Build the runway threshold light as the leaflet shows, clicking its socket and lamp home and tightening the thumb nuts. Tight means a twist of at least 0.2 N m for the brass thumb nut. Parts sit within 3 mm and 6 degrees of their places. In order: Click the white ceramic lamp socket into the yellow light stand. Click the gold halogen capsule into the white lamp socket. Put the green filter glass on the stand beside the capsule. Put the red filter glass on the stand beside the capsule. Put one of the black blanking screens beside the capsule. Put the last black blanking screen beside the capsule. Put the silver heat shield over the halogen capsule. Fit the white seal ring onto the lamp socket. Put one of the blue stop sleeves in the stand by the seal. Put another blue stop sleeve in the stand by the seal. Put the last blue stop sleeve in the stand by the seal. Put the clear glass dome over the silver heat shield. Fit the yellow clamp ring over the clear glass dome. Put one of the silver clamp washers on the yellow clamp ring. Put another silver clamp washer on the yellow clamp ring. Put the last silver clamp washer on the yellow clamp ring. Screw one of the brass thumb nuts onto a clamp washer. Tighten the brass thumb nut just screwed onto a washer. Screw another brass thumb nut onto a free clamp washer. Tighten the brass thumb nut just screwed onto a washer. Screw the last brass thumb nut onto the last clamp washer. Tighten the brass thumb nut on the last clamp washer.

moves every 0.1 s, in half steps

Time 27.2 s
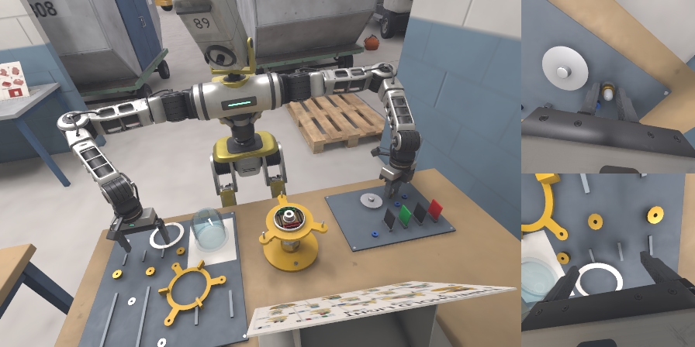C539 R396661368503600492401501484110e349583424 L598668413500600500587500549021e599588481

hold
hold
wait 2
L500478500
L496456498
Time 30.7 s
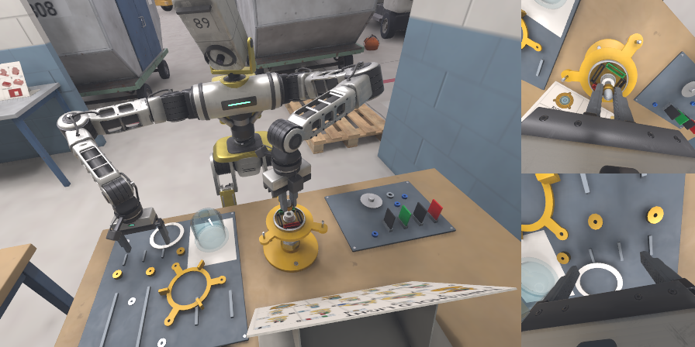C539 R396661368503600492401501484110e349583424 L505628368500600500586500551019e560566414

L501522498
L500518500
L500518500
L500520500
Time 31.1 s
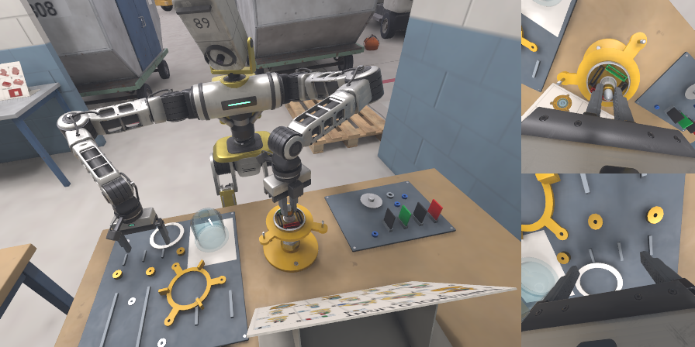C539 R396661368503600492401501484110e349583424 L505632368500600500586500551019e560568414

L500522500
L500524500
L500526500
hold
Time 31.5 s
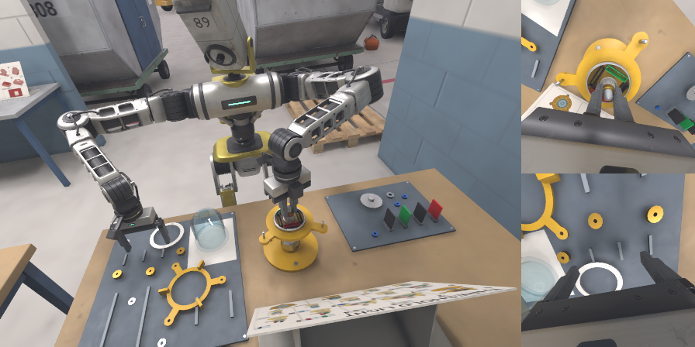C539 R396661368503600491401501484110e349583424 L505633367500600499586500551019e560568414

hold
L500518500
L500508500
L500502500
L500496500
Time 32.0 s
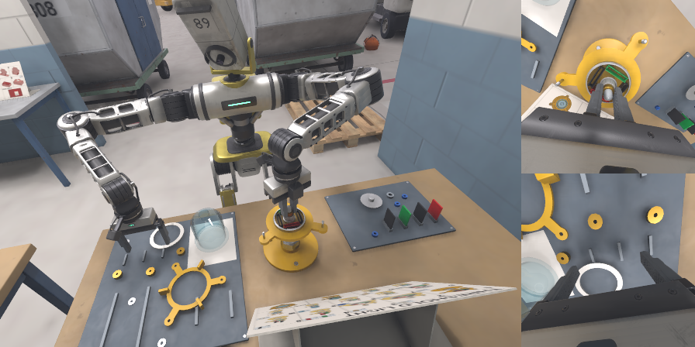C539 R396661368503600492401501484110e349583424 L505633367500600500586500551019e560568414

L500494500
hold
hold
hold
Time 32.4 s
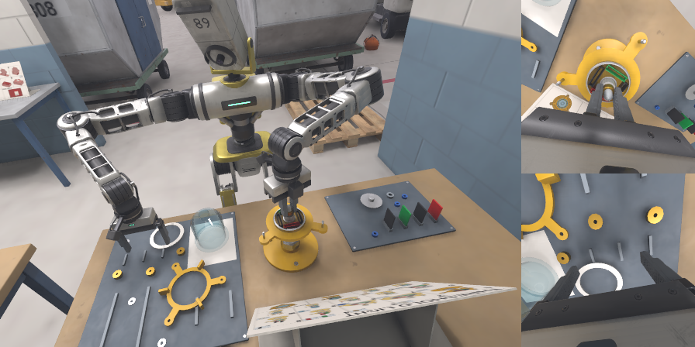C539 R396661368503600492401501484110e349583424 L505632368500600500586500551019e560568414

L500490500
L500484500
L500494500
L500508500
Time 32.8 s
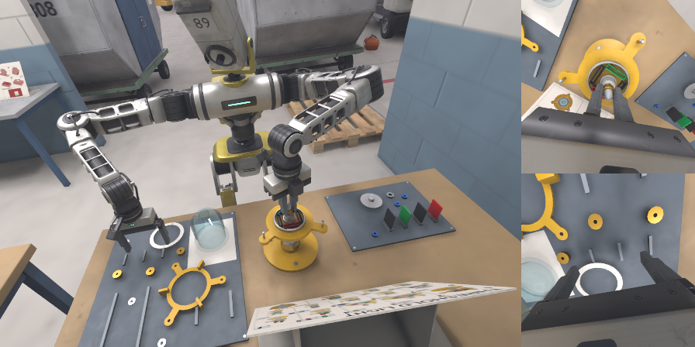C539 R396661368503600492401501484110e349583424 L505630368500600500586500551019e560567414

L500514500
L500512500500500500511
L500508500
hold
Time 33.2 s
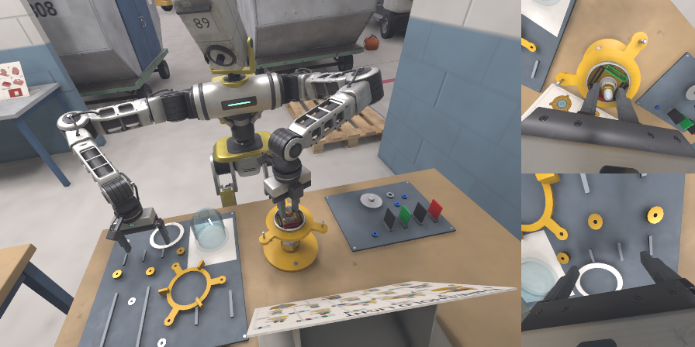C539 R396661368503600492401501484110e349583424 L505633367500600500586500551030e560568414

hold
L500498500
L500488500
L500476500
L500482500
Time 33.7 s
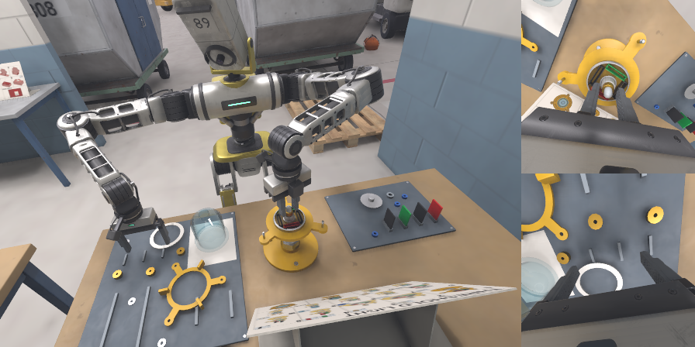C539 R396661368503600492401501484110e349583424 L505630367500600500586500551030e560567414

L500494500
hold
L500500500500500500487
hold
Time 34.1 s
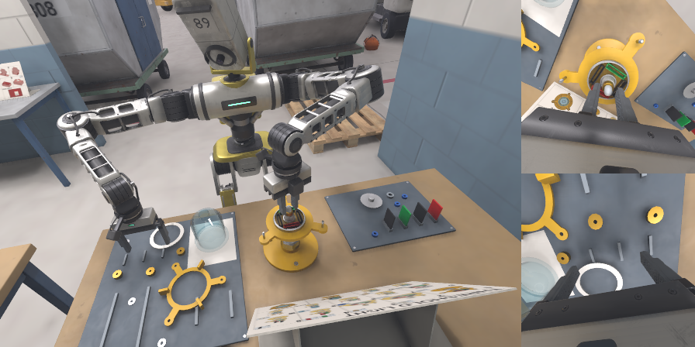C539 R396661368503600492401501484110e349583424 L505629367500600500586500551017e560567414

hold
hold
L500504500
L500514500
L500520500
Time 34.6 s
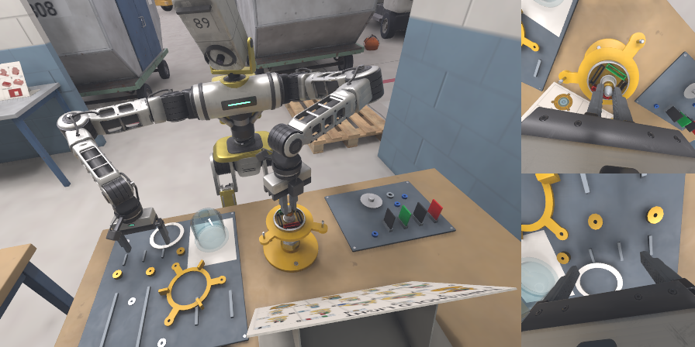C539 R396661368503600492401501484110e349583424 L505631367500600500586500551017e560567414

L500522500
L500530500
L500536500
R499502497500500500500 L500540500
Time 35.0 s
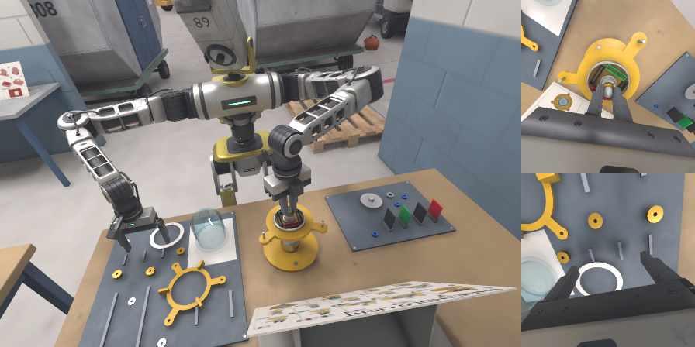C539 R396661368503600491401501483110e349583424 L506631367500600498586501551017e560568414

hold
R502502496
R502502496
hold
L500532500
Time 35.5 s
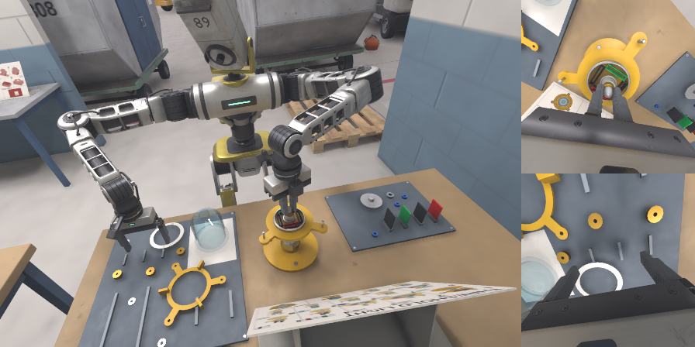C539 R396661368503600491401501483110e349583424 L506631367500600498586501551017e560568414

L500520500
L500510500
L500500500502500501500e497492501
L500496500502500501513
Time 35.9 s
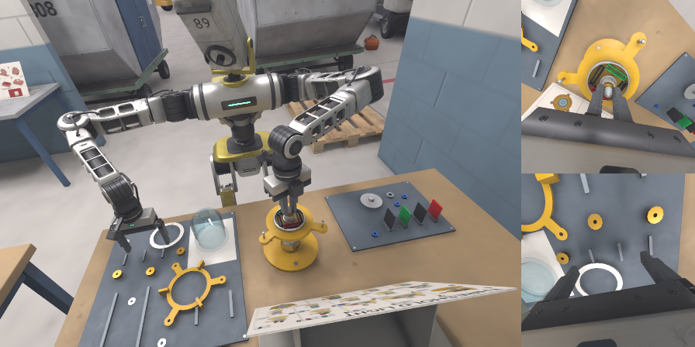C539 R396661368503600491401501484110e349583424 L506631367500600500586500551017e560567414

hold
hold
hold
L500504500
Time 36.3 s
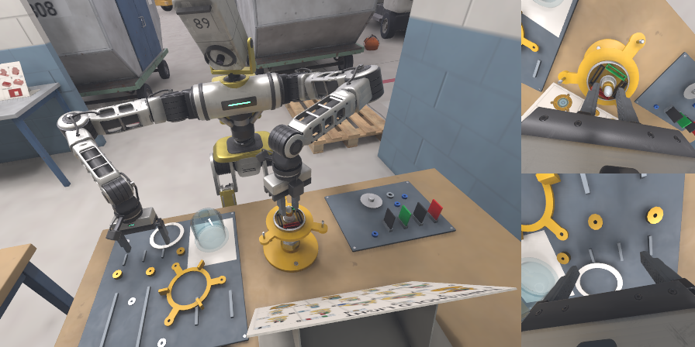C539 R396661368503600491401501484110e349583424 L505630367500600500586500551030e560567414

L500512500
L500514500
L500508500
hold
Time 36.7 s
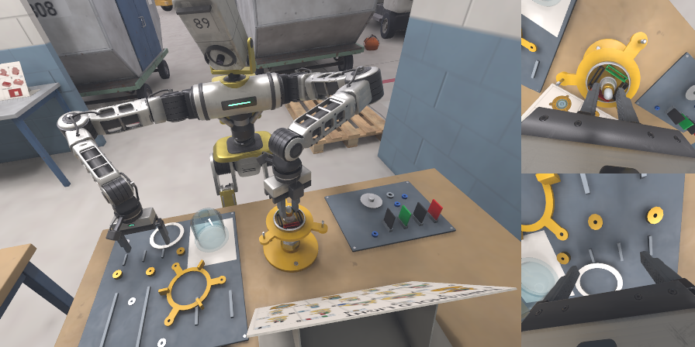C539 R396661368503600491401501484110e349583424 L505632368500600500586500551030e560568414

L500502500500500500470
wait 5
L500498500
L500494500
hold
hold
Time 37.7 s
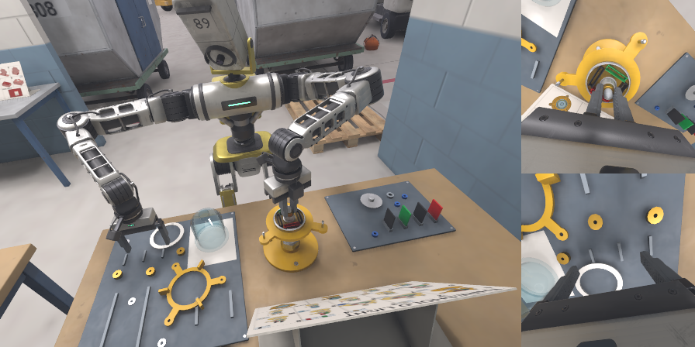C539 R396661368503600491401501484110e349583424 L506632368500600500586500551019e560568414

L500494500498500499512
hold
L500496500
hold
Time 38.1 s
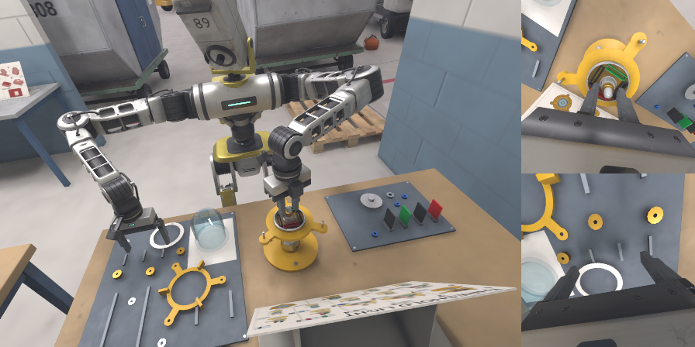C539 R396661368503600491401501484110e349583424 L506631367500600499586500551031e560567414

L500492500
L500476500
L500462500
L500456500
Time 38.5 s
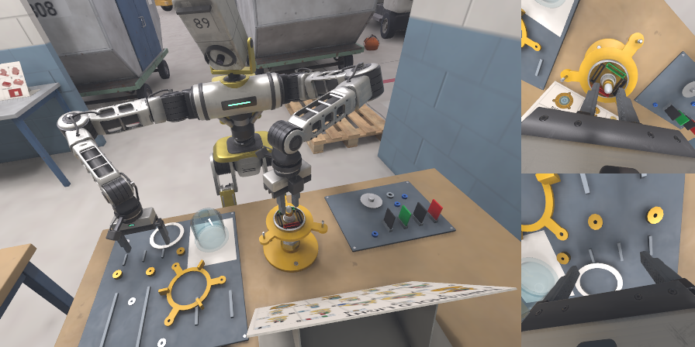C539 R396661368503600491401501484110e349583424 L506627367500600500586500551031e560565414

L516462503500494500500
L547476508502482501500
L574494512502472501500
L585508515500468500500
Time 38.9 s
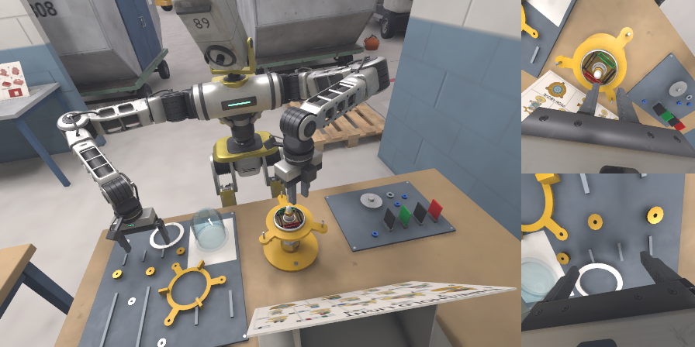C539 R396661368503600491401501484110e349583424 L515621369500600500579500561031e566563419

L590518515500466500523e558504547
L592526516500466500500
L592530516500466500500
L592532516501464498500
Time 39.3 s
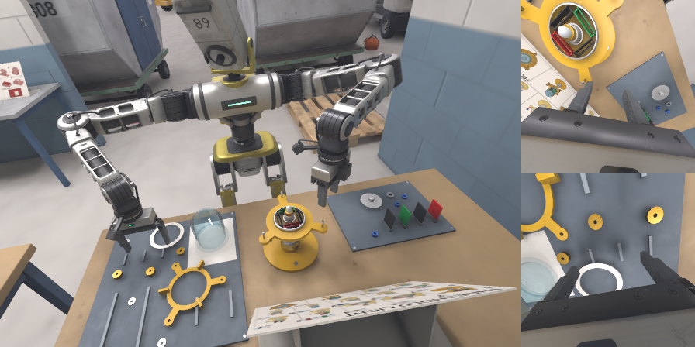C539 R396661368503600491401501484110e349583424 L535626372499600500560501580054e579566430

L592532516501464498500
L592532516500466500500
L593532514500466500500
L593532514500466500500e527514541
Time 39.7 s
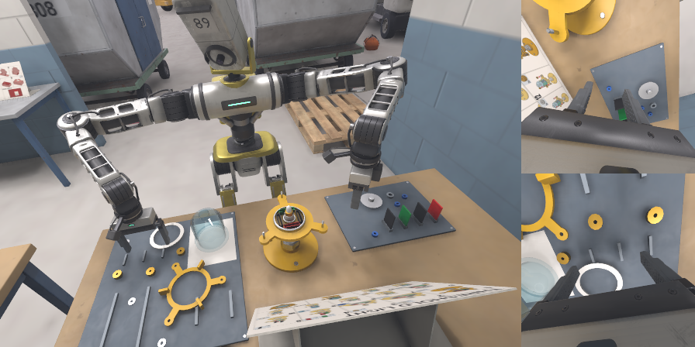C539 R396661368503600491401501484110e349583424 L555633376500600500537500593054e588572440

L592532516500466500500
L592530516501466498500
L592532516501466498500
L593530514500464500500
